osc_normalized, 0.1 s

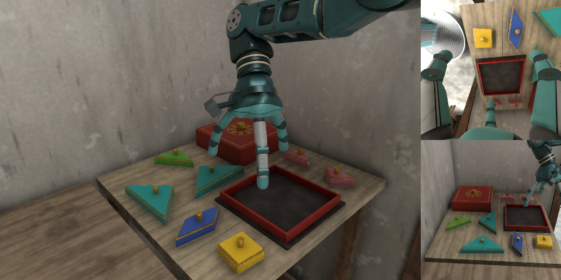R 473 277 206, 1 0 -100, 100 0 1, 148, tips 0 -84 153, 73 42 153, -73 42 153. Base. Camera -43 389 489, 90 -6 -42, -8 -100 -3

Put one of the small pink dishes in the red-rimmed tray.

[0.000, 0.000, 0.000, 0.000, 0.000, 0.000, -1.00, 0.000, 0.000, 0.000, 0.000, 0.000, 0.000, 0.000, 0.000, 0.000, 0.138, 0.001, 0.024]
